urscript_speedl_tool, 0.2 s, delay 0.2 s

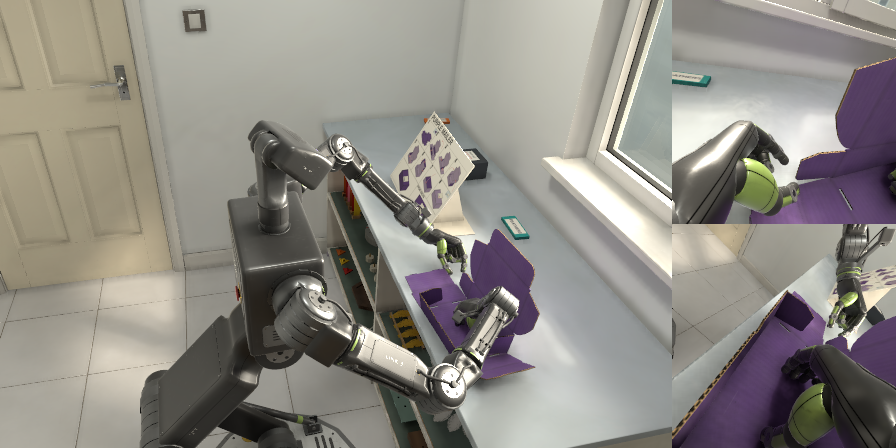R 364 1128 1136, 6 100 2, -31 0 95, 72, tips 15 4 124, 21 91 125, 4 91 125, -13 92 122, -27 92 108. L 371 1105 1378, 21 66 -72, -96 -1 -29, 13, tips 15 -28 124, 16 -68 125, 6 -43 74, -10 -40 66, -21 -39 59. Base. Camera 1905, 1 56 83, 100 -1 0

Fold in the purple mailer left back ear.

speedl(in_tool([-0.002, 0.000, 0.001, 0.00, 0.00, 0.00]), a=5) # right
rq_move(63) # right
set_thumb([0.000, 0.000, 0.000]) # right
set_index([0.000, 0.000, 0.000]) # right
set_middle([0.000, 0.000, 0.000]) # right
set_ring([0.000, 0.000, 0.000]) # right
set_little([0.000, 0.000, 0.000]) # right
speedl(in_tool([0.074, -0.007, 0.121, 0.00, 0.00, 0.00]), a=5) # left
rq_move(216) # left
set_thumb([0.000, 0.000, 0.000]) # left
set_index([0.000, 0.000, 0.000]) # left
set_middle([0.000, 0.000, 0.000]) # left
set_ring([0.000, 0.000, 0.000]) # left
set_little([0.000, 0.000, 0.000]) # left
set_base([0.000, 0.000, 0.00])
